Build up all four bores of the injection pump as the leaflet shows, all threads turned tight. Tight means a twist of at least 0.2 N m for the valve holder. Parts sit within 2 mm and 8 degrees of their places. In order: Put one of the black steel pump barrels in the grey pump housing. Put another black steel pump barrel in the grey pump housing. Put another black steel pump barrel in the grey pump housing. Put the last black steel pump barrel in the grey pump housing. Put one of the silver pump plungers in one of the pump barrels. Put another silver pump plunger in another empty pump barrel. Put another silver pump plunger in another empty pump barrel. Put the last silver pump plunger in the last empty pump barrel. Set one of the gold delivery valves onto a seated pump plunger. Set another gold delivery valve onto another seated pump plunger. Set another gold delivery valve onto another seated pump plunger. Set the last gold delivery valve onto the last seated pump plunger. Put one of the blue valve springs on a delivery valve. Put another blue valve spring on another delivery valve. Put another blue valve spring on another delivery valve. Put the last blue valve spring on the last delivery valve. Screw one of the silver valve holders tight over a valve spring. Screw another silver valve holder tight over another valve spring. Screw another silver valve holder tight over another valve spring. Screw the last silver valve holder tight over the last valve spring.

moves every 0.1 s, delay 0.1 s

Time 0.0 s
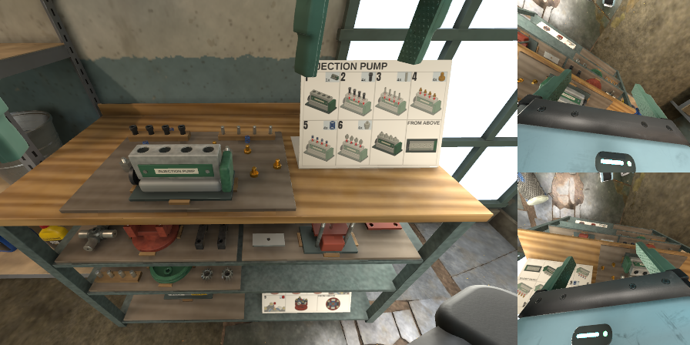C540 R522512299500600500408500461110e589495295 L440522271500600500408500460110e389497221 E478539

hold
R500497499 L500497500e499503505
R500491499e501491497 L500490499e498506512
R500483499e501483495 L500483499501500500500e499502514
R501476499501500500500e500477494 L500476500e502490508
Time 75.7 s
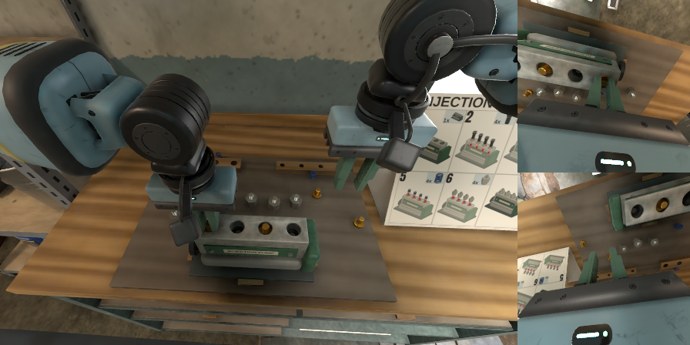C549 R535568301501600501400500504023e607512273 L476586291500600500400500503010e398527288 E503548

hold
hold
hold
hold
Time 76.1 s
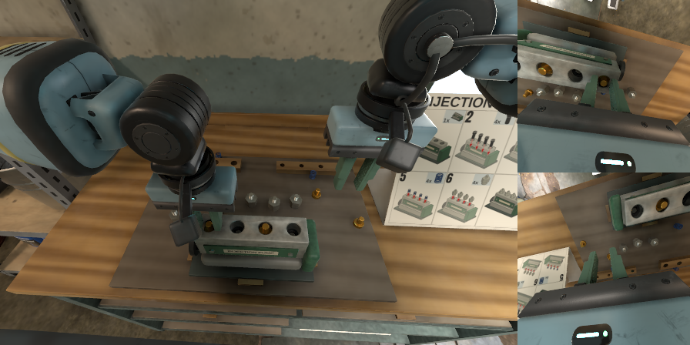C549 R535568301501600501400500504023e607512273 L476586291500600500400500503022e398527288 E503548

hold
R500508512500500500503 L497490506500500500508
R501517525 L493482514
R502526534 L487488527
R502531538e489515513 L482498539e488502494
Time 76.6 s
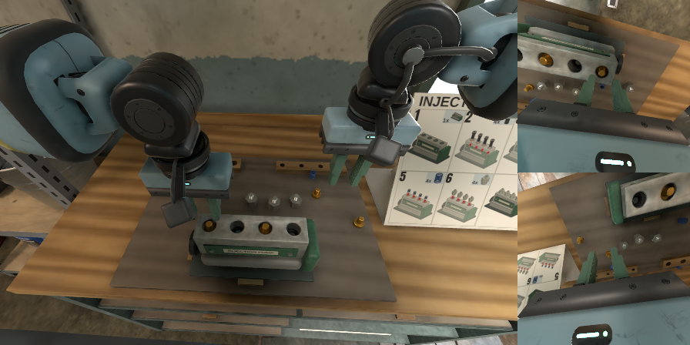C549 R535575310501600500400501504026e604517276 L473581297500600500400500503030e396526287 E503548

R502536538 L479506545e488505495
R502539536 L478511545
R502543530 L479515544
R502544524 L479518543
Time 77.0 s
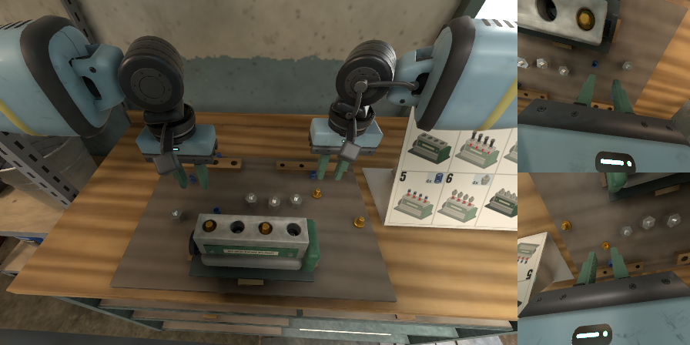C549 R536589323501600500400501504026e600523281 L464584314500600499400500503030e393528285 E503548

R501538515 L480521542
R500530506 L481524541
R500517501 L482528537e506512505
L485530532
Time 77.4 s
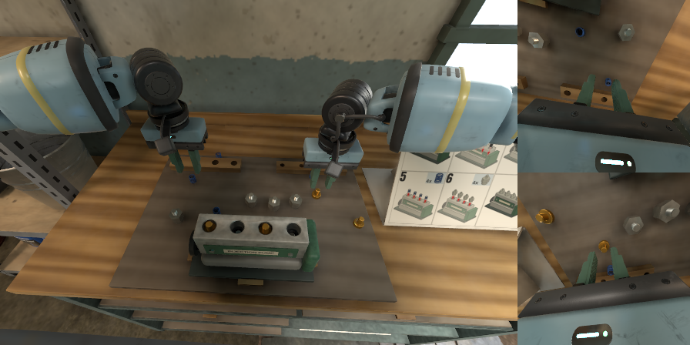C549 R537604328501600500400501504026e597532284 L455594332500600499400500503030e393534286 E503548

L490529521
L495525510
L498515504
hold
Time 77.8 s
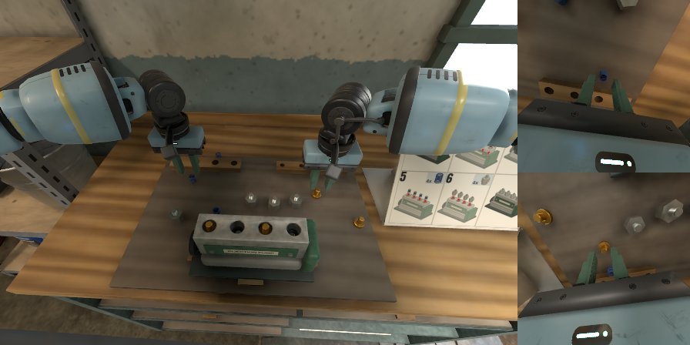C549 R537605329501600500400501504026e597533284 L451606340500600499400500503030e395541288 E503548

hold
hold
hold
R499506501
R499512501
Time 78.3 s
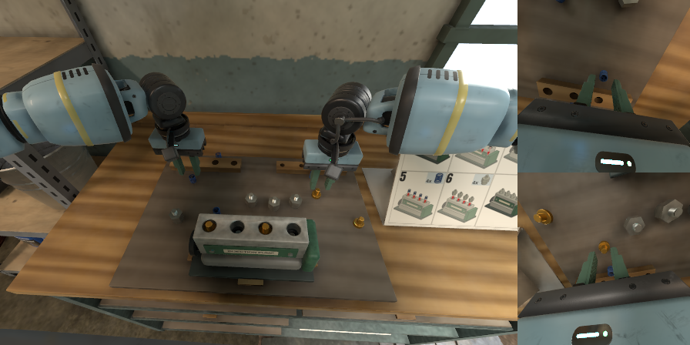C549 R537605329501600501400501504026e597533284 L451606340500600499400500503030e395541288 E503548

R500512501
R500508501
R500505500
hold
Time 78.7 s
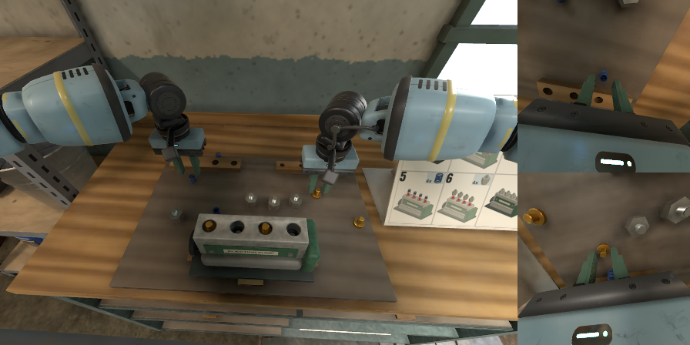C549 R536610329501600500400501504026e596535285 L451606340500600500400500503030e395541288 E503548

hold
R500500499500501500474
hold
hold
hold
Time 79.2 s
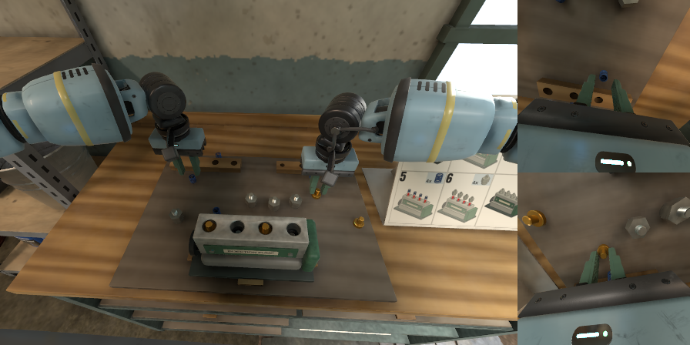C549 R536610329501600500400501505012e596536285 L451606340500600500400500503030e395541288 E503548

hold
hold
R498487499e498489500
R495473496
R486464490
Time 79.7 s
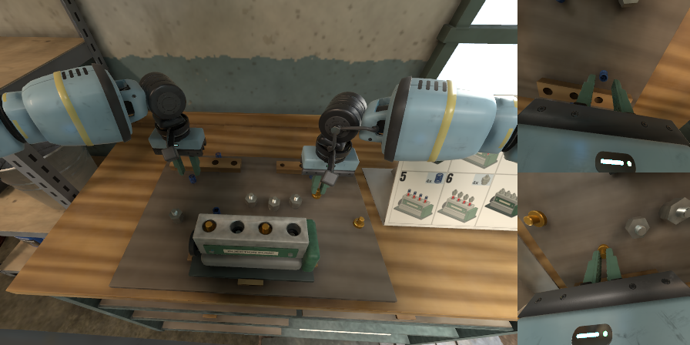C549 R536608328501600500400501505011e596534285 L451606340500600499400500503030e394541288 E503548

R478463483
R472466478
R469470475
R467474474
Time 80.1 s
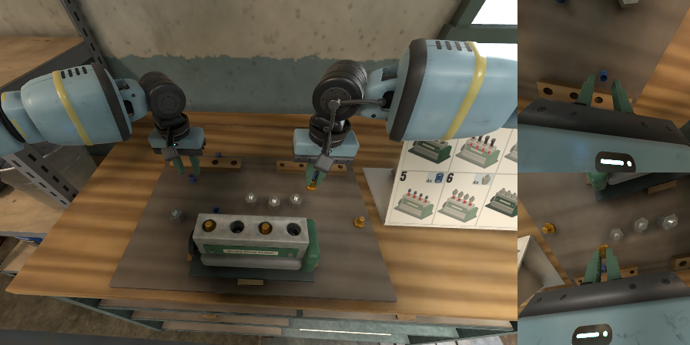C549 R528592322501600501400501505011e593525284 L451605340500600499400500503030e394540288 E503548

R466477473
R465479472e477483503
R464481471e473483503
R463484471e471485503
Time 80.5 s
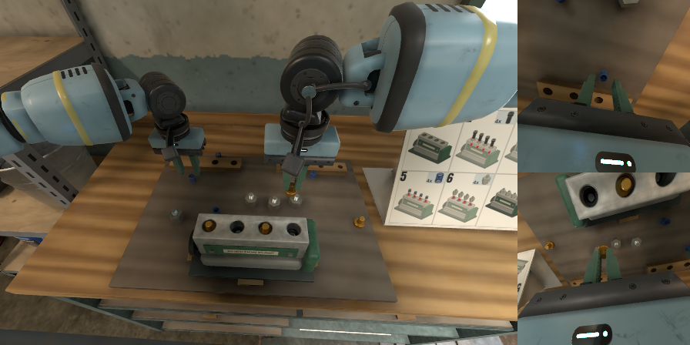C549 R513581310501600501400501505011e585518286 L451605340500600499400500503030e394540288 E503548

R463486471
R463490471
R465496473
R474503480
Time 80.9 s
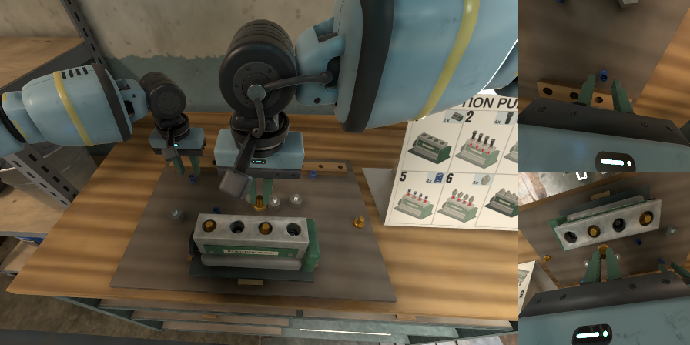C549 R497576297501600501400501505011e572513287 L451606340500600499400500503030e395541288 E503548

R484509488
R494508495 L501500500
R499504498
hold
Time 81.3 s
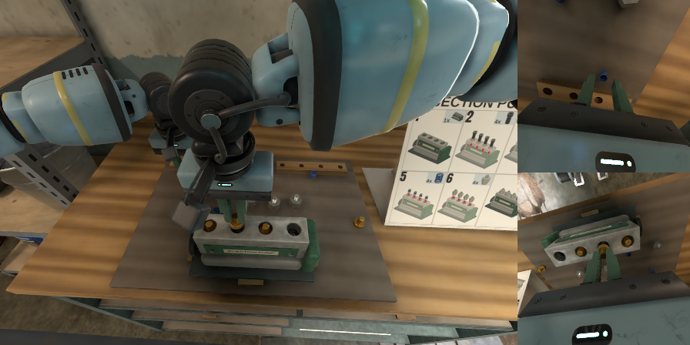C549 R489578291500600501400500505011e565513288 L451606340500600499400500503030e395541288 E503548

R500500500
hold
R500503500
R500506500
R500509500
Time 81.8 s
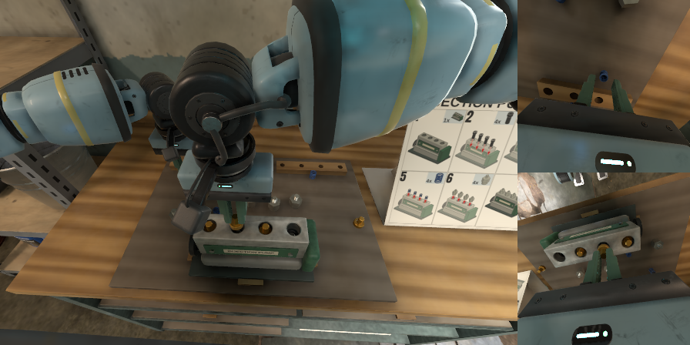C549 R489579291500600501400500505011e565513288 L451606340500600500400500503030e395541288 E503548

R500509500
R501509499
R501509499e499500500
R500509500e498500500
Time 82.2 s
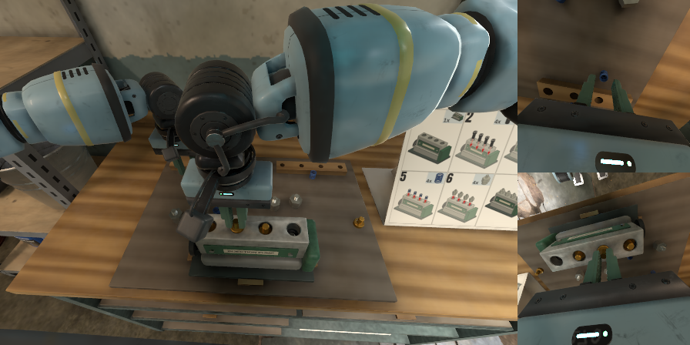C549 R489583291500600501400500505011e564515288 L451606340500600499400500503030e395541288 E503548

R500507500e498503501
hold
hold
R500500500
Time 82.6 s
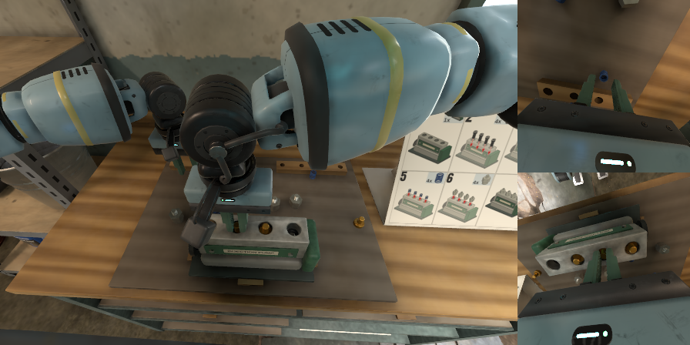C549 R489585291500600501400500505011e564516289 L451605340500600499400500503030e395541288 E503548

hold
R500500500500500500512
hold
hold
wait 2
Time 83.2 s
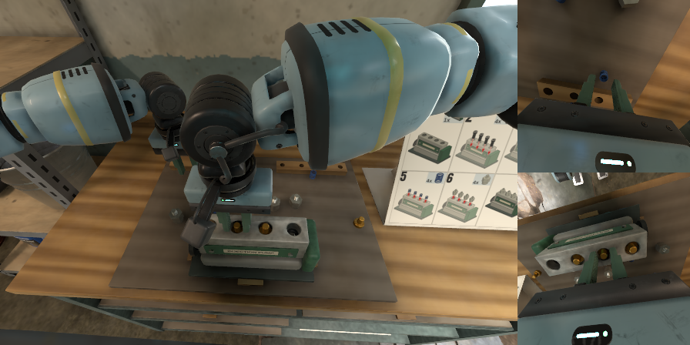C549 R489585291500600501400500505023e564516289 L451605340500600499400500503030e395541288 E503548

hold
R505487501500500500503
R512475503
R528476507
R544485510
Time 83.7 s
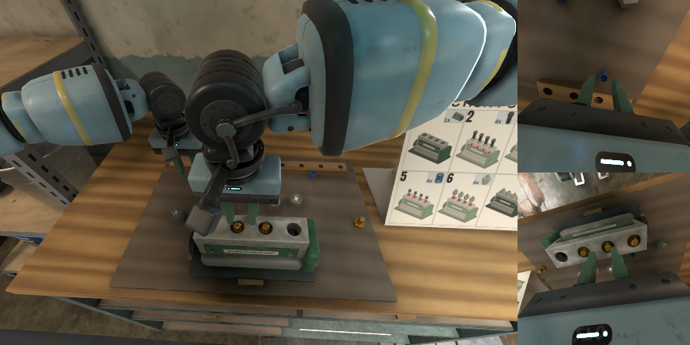C549 R495578293500600501400500505026e571513287 L451605340500600500400500503030e395541288 E503548

R553496512e549500489
R554504513e549504487
R553510513e547510486
R552514513e545512484
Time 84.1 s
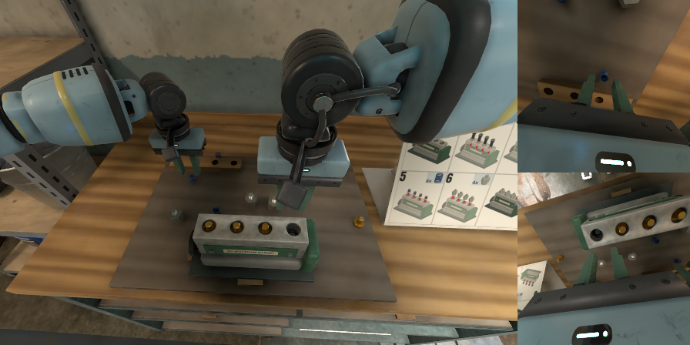C549 R515578298500600501400500505026e587513283 L451606340500600500400500503030e395541288 E503548

R551516513
R551518513
R549522512
R547525511
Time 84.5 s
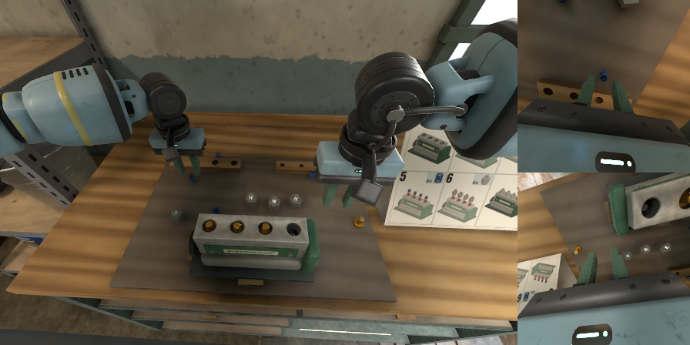C549 R538585303500600501400500505026e606520276 L451606340500600500400500503030e395541288 E503548

R544529511500499499500e526516482
R539533510e522515484
R527532507
R514527504
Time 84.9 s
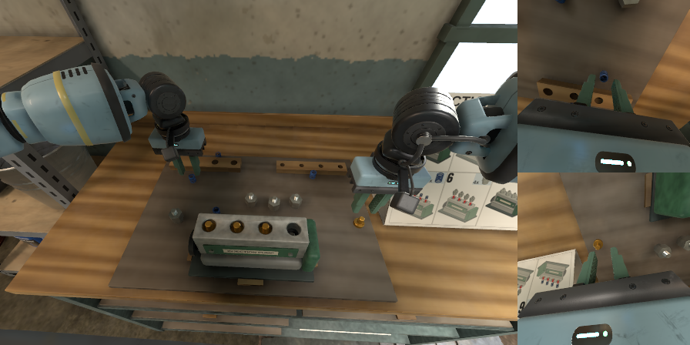C549 R556598307501600500400501504026e618528268 L451605340500600499400500503030e395541288 E503548

R505516502
hold
hold
hold
R499506500
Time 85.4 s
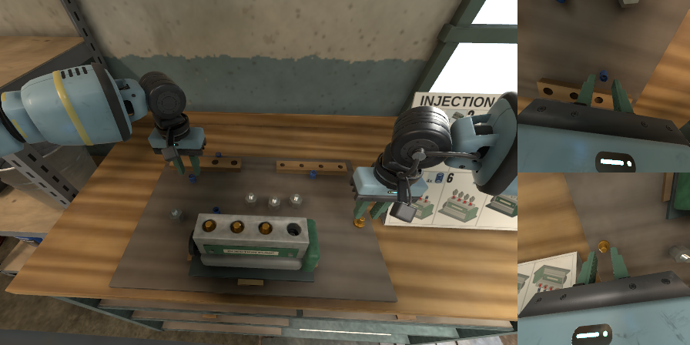C549 R558604308501600500400501504026e620531267 L451605340500600500400500503030e395540288 E503548

R499512500
R500513500
R500509500
hold
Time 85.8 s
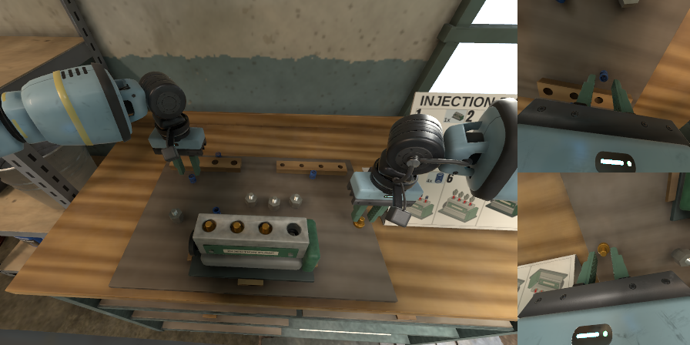C549 R558608308502600500400502504026e620533268 L451605340500600499400500503030e395540288 E503548

hold
R500500500500500500474
hold
hold
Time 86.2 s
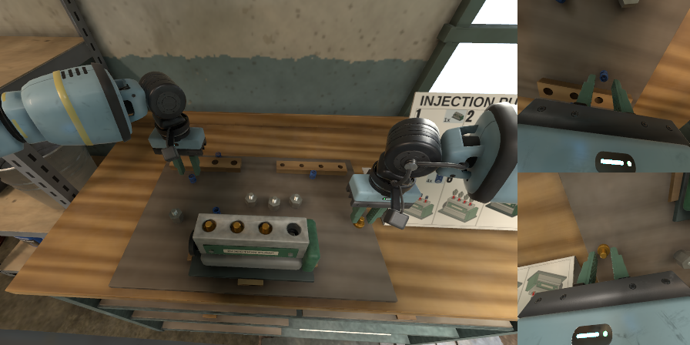C549 R558609308502600500400502504012e620534268 L451605340500600499400500503030e395540288 E503548

hold
hold
hold
R499487499
R496473498
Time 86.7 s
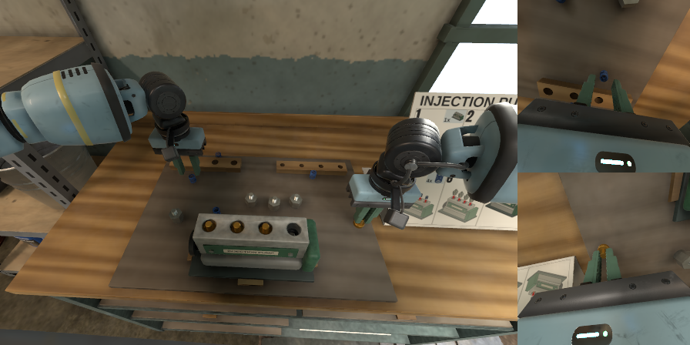C549 R558609308502600500400502504010e620534268 L451605340500600499400500503030e395540288 E503548

R487464495e496481501
R478461492500500500500e491478504
R471463489e486478508
R467468486e482480511
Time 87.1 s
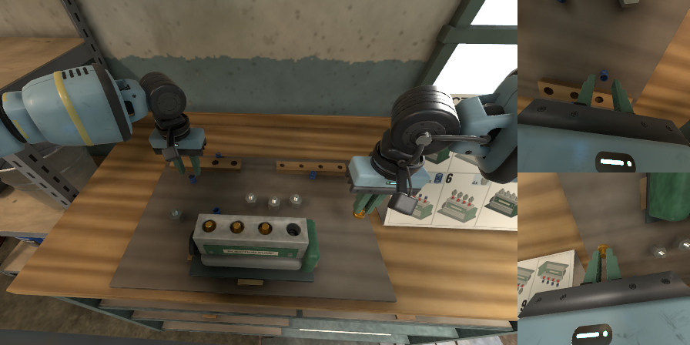C549 R551593306501600501400501504010e618527269 L451606340500600499400500503030e395540288 E503548

R463470485e478480513
R461475484e474483515
R459480483e471483515
R458481484
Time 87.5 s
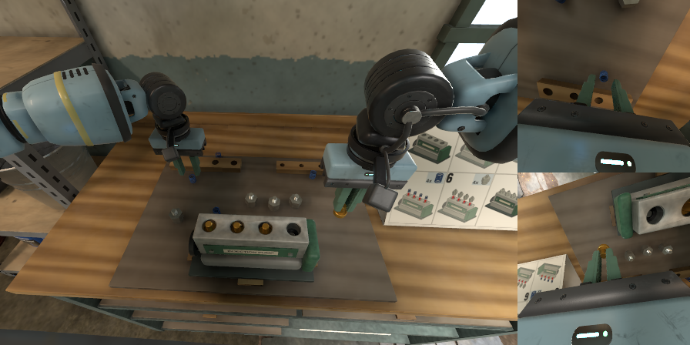C549 R535581299501600501400501504010e608519274 L451606340500600499400500503030e395541288 E503548

R458486483
R460491484
R470500488
R482507492
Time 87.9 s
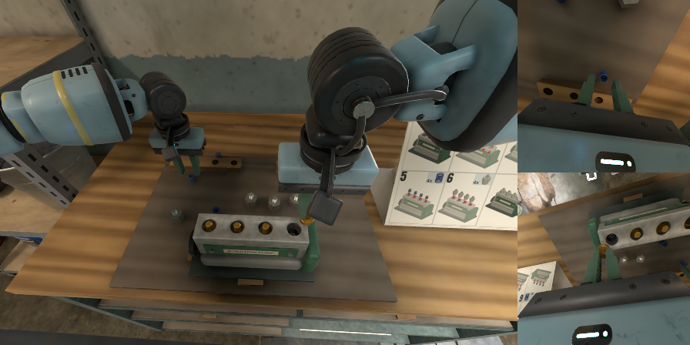C549 R516576291501600501400501504010e591512281 L451605340500600499400500503030e395540288 E503548

R492506496
R498502499
hold
hold
R500505500 L500507500
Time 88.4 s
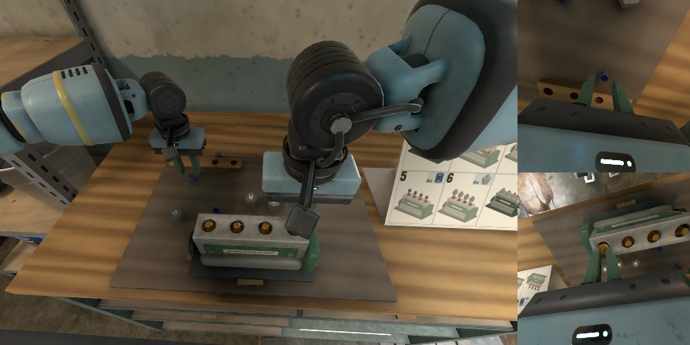C549 R514578290501600501400501504010e589513282 L451605340500600499400500503030e395540288 E503548

R500509500e499501501 L500514500
R500512500 L500515500
R500512500 L500511500
R500511500 L500506500
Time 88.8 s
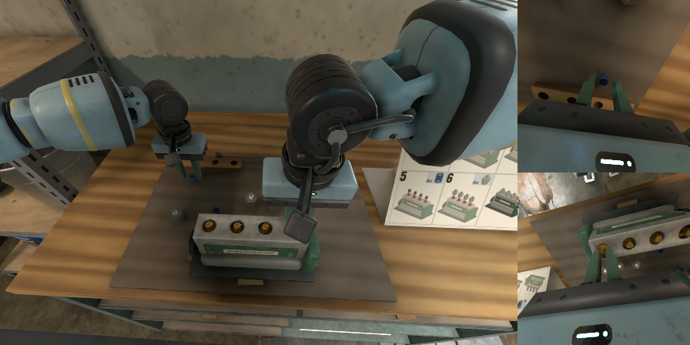C549 R514581290501600501400501504010e589514283 L451610340500600499400500503030e395543288 E503548

R500509500
R500505500 L501500500
hold
R500500500
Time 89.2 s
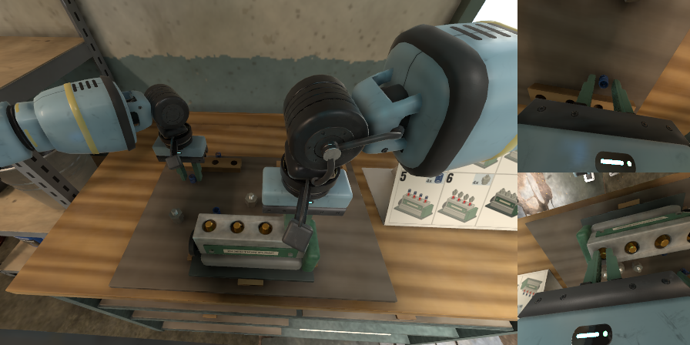C549 R514585290501600501400501504010e589516284 L451611340500600499400500503030e395544288 E503548

hold
R500500500500500500513 L500500500500499500469
hold
L500500500500500500500
hold
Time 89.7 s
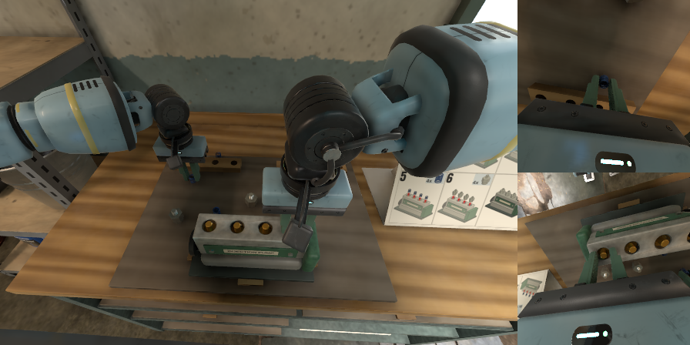C549 R514585290501600501400501504023e589516284 L451611340500600500400500502016e395544288 E503548

hold
hold
R502489501 L501485498
R506477503 L502470494e498483499
R517472509 L507461485e494478496
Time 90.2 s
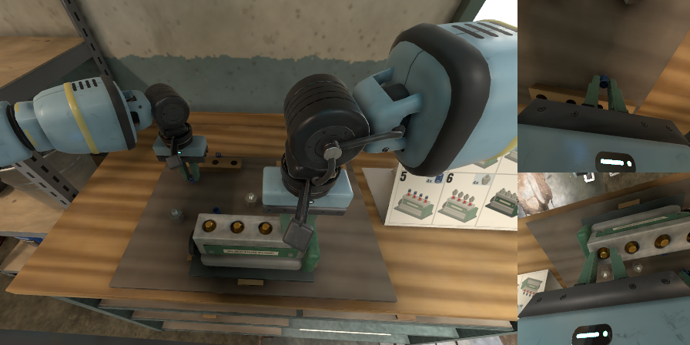C549 R514584290501600501400501504023e589515283 L451609339500600499400500503016e395543288 E503548

R529473514 L512461474e495479496
R536477517 L517464467
R536481518 L519468463
R530488515e521499486 L519474459
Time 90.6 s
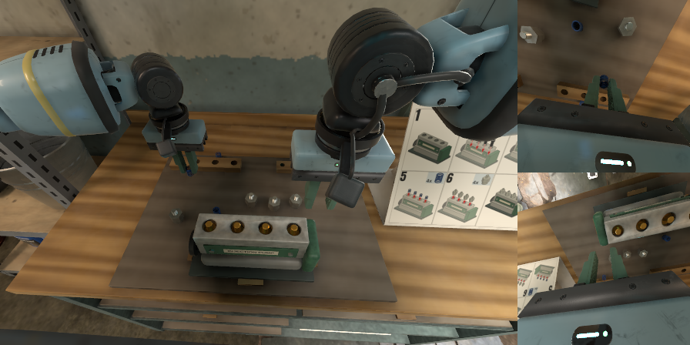C549 R525572296501600501400500504023e599512277 L456593330500600500400500503016e392534286 E503548

R522491511 L520476458
R512495506 L521479456e504485500
L521483455e507484500
R500501500 L522485455
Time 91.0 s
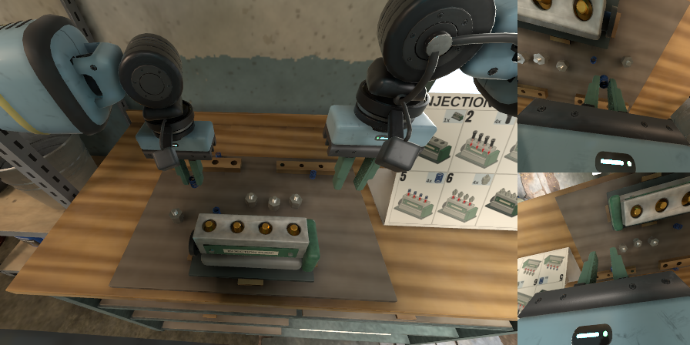C549 R535568301501600501400501504023e606512273 L465582312499600500400499503016e393528286 E503548

L521490457
L517496467
L511504477
L505504489
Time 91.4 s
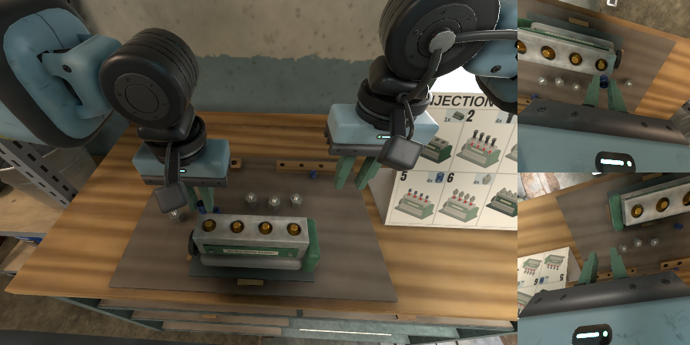C549 R535567301501600501400501504023e606512273 L474577294499600500400499503016e397522287 E503548

hold
L500500500
hold
L500501500
L500504500
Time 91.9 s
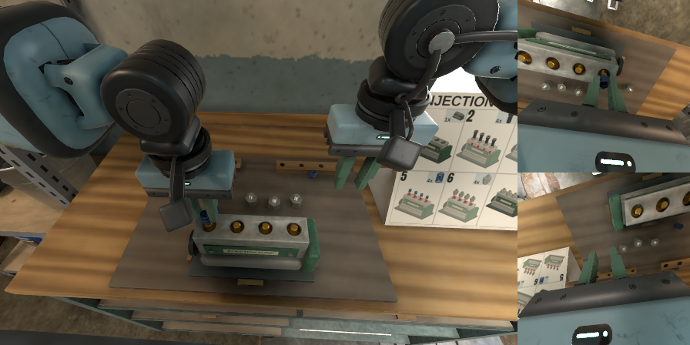C549 R535567300501600501400501504023e606512273 L476578291500600500400500503016e398523287 E503548

L500508500
L500510500
L500510500
L500510500
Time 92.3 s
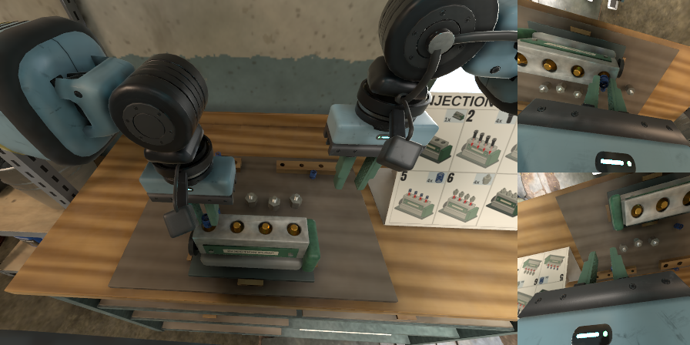C549 R535567300501600501400501504023e606512273 L476582291499600500400499503016e398525288 E503548

L500509500
L500505500
hold
hold
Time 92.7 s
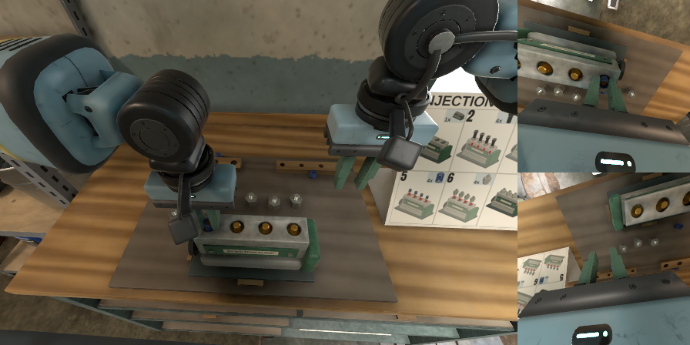C549 R535567300501600501400501504023e606512273 L476585291500600500400500503016e398526288 E503548

L500500500500500500512
hold
hold
hold
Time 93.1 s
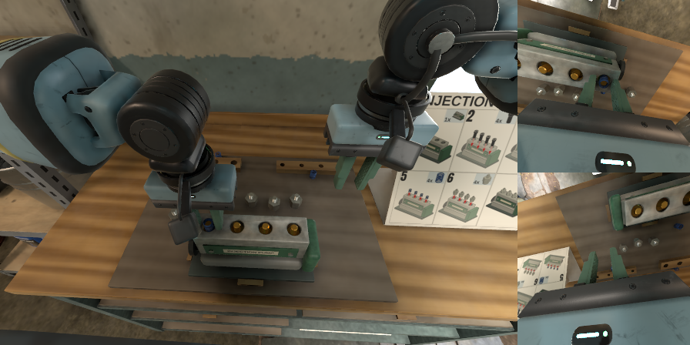C549 R535567300501600501400501504023e606512273 L476585291500600500400500503028e398526288 E503548

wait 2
L499492507500500500503
L498486517
L497492533e500496499
R498501501500500500508 L495502546e501501501
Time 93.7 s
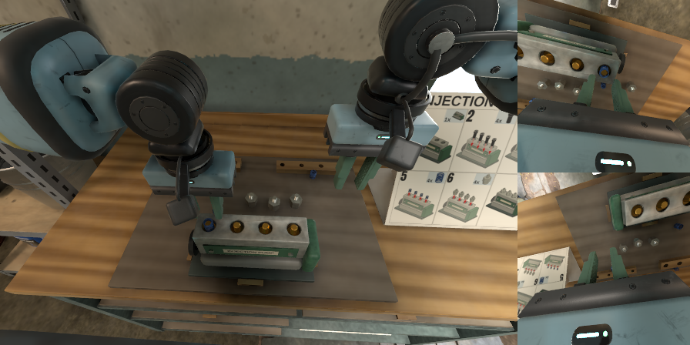C549 R535567301501600501400501504023e606512273 L475581296500600500400500503031e398525288 E503548

R488504503 L494507551
R475507506 L493509552
R464511508 L493511552
R457514510 L494512552
